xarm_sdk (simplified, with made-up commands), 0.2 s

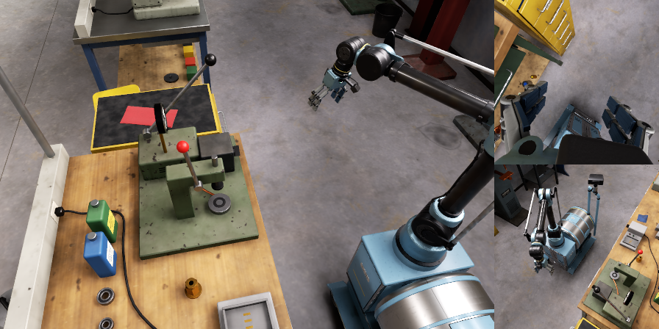R 737 313 159, 13 17 -98, 35 -93 -11, 110. Camera -275 831 1059, 64 -13 -76, -20 -98 0
arm.set_servo_cartesian([737.3, 313.0, 159.3, -173.3, -10.5, 19.1])
arm.set_gripper_position(779)

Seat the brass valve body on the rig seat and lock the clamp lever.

arm.set_servo_cartesian([694.2, 350.4, 158.2, -171.3, -13.0, 23.2])
arm.set_gripper_position(751)
